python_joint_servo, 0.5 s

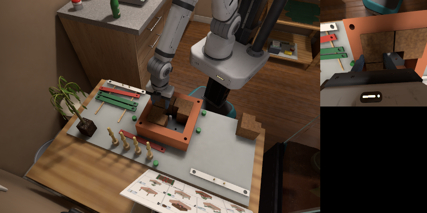R joints -3 30 118 1 32 -21, 518 25 111, 0 0 -100, -40 92 0, 55. Torso joints 489. Camera 857 387 797, -39 -42 -82, -72 70 -1
arm.servo_j([-0.051, 0.516, 2.065, 0.009, 0.561, -0.371])
arm.gripper.move(0.055)
torso.move(0.489)

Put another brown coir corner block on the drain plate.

arm.servo_j([-0.050, 0.516, 2.066, 0.009, 0.559, -0.372])
arm.gripper.move(0.070)
